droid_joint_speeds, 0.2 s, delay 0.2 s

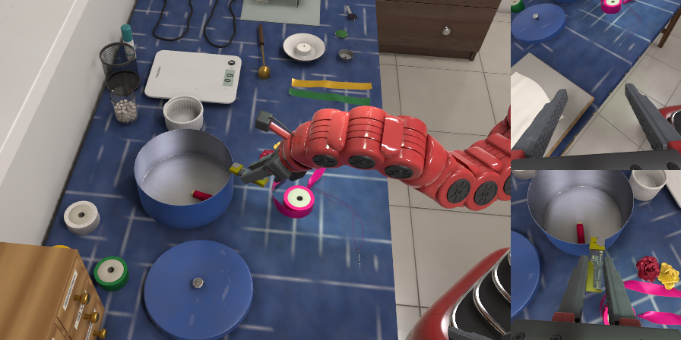R joints 35 13 -14 24 -49 -33 -157, 579 -537 118, 18 -57 -80, -94 -33 2, 20. L joints -34 12 29 18 95 -32 117, 584 -91 134, -1 -75 -66, -100 3 -2, 80. Torso joints 646. Camera 997 -53 944, -41 -46 -79, -77 64 3

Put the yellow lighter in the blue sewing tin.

[0.56, 0.23, 0.02, -0.33, 0.69, 0.16, -0.11, 1.00, 0.00, 0.00, 0.00, 0.00, 0.00, 0.00, 0.00, 0.00, 0.000]
